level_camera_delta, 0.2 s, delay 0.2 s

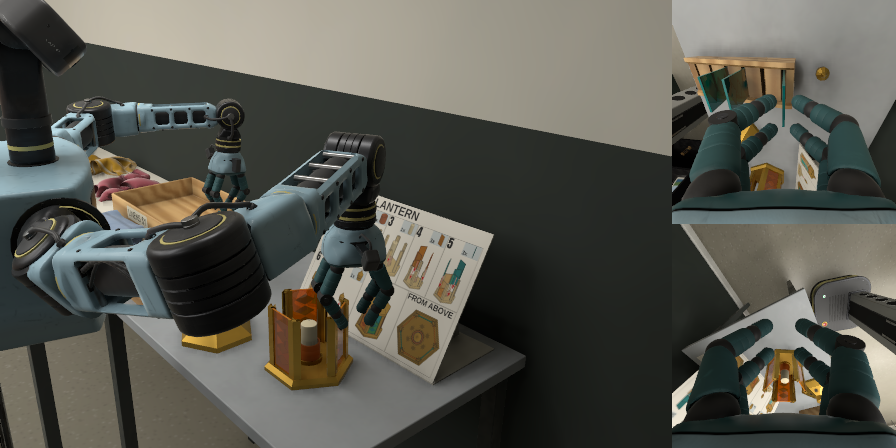R 26 433 801, 0 100 0, -97 0 -25, 22, tips 18 -19 131, 19 20 131, -19 19 131, -19 -19 131. L -266 510 1482, -9 99 -7, 76 11 64, 15, tips 18 15 131, 19 -15 131, -19 -15 131, -19 15 131. Base. Camera 704, 0 35 94, 100 -1 0

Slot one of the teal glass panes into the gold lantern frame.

R500500500500500500499t500500500i500500500m500500500r500499500 L497523498500500499501t500500500i500500500m500500500r500500500 B500500500
